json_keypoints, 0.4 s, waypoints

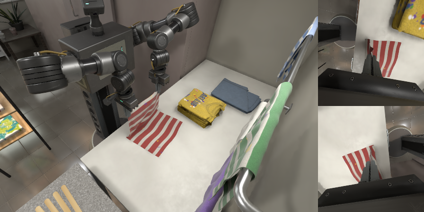R 414 -169 1026, 0 0 -100, -100 2 0, 2. L 408 80 1012, 0 0 -100, 100 -3 0, 2. Base. Camera 852 -518 1649, -41 56 -72, 78 62 4
{"right": {"points": [414.5, -169.5, 1145.9, 425.3, -169.6, 1025.9, 403.5, -169.2, 1025.9]}, "left": {"points": [407.5, 80.3, 1132.0, 418.9, 79.6, 1012.0, 396.5, 80.2, 1012.0]}, "base": [0.0, 0.0, 0.000]}

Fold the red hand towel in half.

{"right": {"points": [455.3, -166.4, 1114.2, 465.4, -166.4, 994.2, 445.4, -166.5, 994.2]}, "left": {"points": [438.3, 82.4, 1103.3, 448.1, 82.2, 983.2, 428.1, 82.1, 983.3]}}
